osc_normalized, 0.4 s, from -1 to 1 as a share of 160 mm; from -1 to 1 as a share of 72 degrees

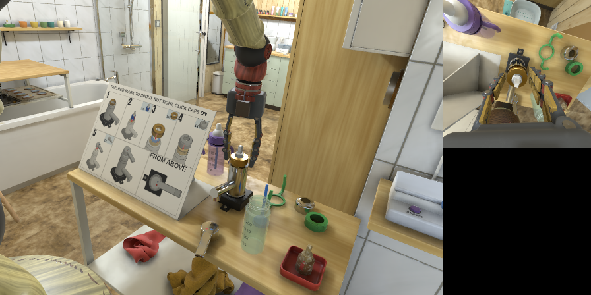R 584 265 151, 0 1 -100, 66 -76 0, 59. Camera 141 -274 503, 52 74 -43, 84 -54 8

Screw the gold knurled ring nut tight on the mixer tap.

[-0.003, -0.001, -0.002, -0.003, -0.005, 0.462, 0.11]
